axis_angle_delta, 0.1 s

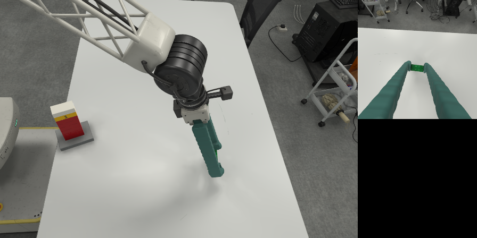R 997 -225 85, 36 -2 -93, -7 -100 -1, 63. Camera 786 -589 825, 12 56 -82, 99 -7 10

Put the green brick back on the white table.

position: 1.6 -0.4 -2.4; rotation: -0.09 -0.38 0.92 3.8; gripper: 5.3
